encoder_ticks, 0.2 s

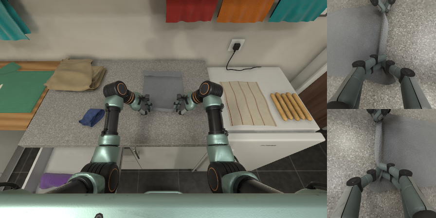R joints 18 -8 87 23 -89 0, 562 -71 187, 22 50 -84, 97 0 25, 0, tips 0 -9 146, 12 2 146, -12 8 146. L joints 17 -7 88 22 -90 0, 559 75 187, 22 -49 -84, -97 0 -25, 0, tips 0 6 145, 12 2 144, -12 -8 147. Torso joints 840. Base. Head 0 56. Camera 126 0 829, 55 0 -83, 0 -100 0
2248,1961,3035,2306,1030,2050,0,0,-9,146,12,2,146,-12,8,146,2243,1963,3045,2299,1024,2052,0,0,6,145,12,2,144,-12,-8,147,840,0,0,2048,2048,2687

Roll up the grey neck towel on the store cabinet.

2233,1963,3078,2321,1015,2050,0,0,9,137,12,-8,141,-12,-4,141,2231,1965,3088,2313,1007,2052,0,0,-10,137,12,9,141,-12,6,141,840,0,0,2048,2048,2687
